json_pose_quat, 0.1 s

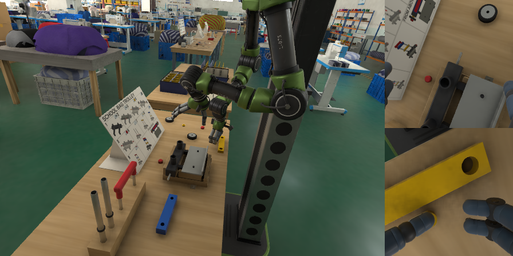R 149 -96 21, 6 16 -98, 33 93 17, 29, tips 0 -24 130, 12 23 130, -12 22 131. L 279 74 233, 36 -32 -88, -92 -28 -28, 126, tips 0 75 146, 12 -74 147, -12 -74 147. Base. Camera 137 957 685, 12 -87 -49, -98 -18 7
{"right": {"position": [0.149, -0.096, 0.021], "rotation": [0.015, 0.172, 0.981, 0.086], "gripper": 0.029, "thumb": [0.000, -0.024, 0.130], "index": [0.012, 0.023, 0.130], "middle": [-0.012, 0.022, 0.131]}, "left": {"position": [0.279, 0.074, 0.233], "rotation": [0.014, 0.761, -0.598, 0.249], "gripper": 0.126, "thumb": [0.000, 0.075, 0.146], "index": [0.012, -0.074, 0.147], "middle": [-0.012, -0.074, 0.147]}, "base": [0.000, 0.000, 0.000]}

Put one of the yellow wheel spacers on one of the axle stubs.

{"right": {"position": [0.152, -0.111, 0.029], "rotation": [0.009, 0.163, 0.985, 0.053], "middle": [-0.012, 0.022, 0.130]}, "left": {"index": [0.012, -0.074, 0.146], "middle": [-0.012, -0.074, 0.146]}}
